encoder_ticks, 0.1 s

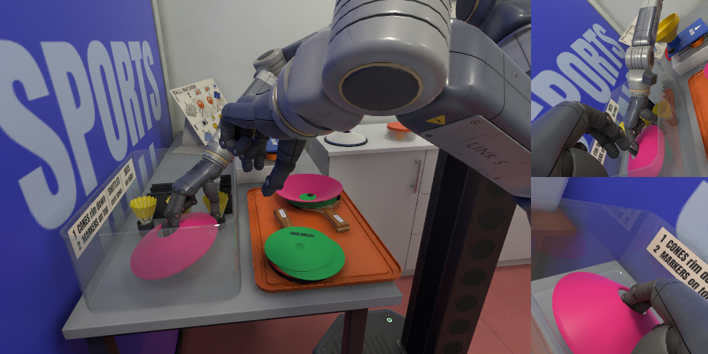R joints 14 65 -103 71 36 -31 58, 558 82 81, 5 21 -98, 85 50 15, 64, tips 15 7 124, 23 93 126, 7 78 125, -10 43 56, -22 41 51. L joints 78 48 -53 94 100 -95 -64, 428 293 280, 22 -31 -93, -31 88 -37, 31, tips 15 -24 124, 23 -70 125, 7 -70 125, -10 -40 66, -22 -39 60. Torso joints 688. Base. Camera 450 653 435, -7 -91 -40, -100 9 -3
2206,2792,877,2850,2462,1700,2709,64,15,7,124,23,93,126,7,78,125,-10,43,56,-22,41,51,2934,2598,1450,3122,3185,965,1319,31,15,-24,124,23,-70,125,7,-70,125,-10,-40,66,-22,-39,60,688,0,0,2048

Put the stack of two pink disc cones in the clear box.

2207,2792,877,2851,2462,1700,2709,64,15,6,124,23,94,126,7,79,125,-10,43,56,-21,41,52,2932,2541,1400,3138,3174,965,1309,35,15,-22,124,23,-72,125,6,-72,125,-10,-40,65,-21,-39,59,688,0,0,2048
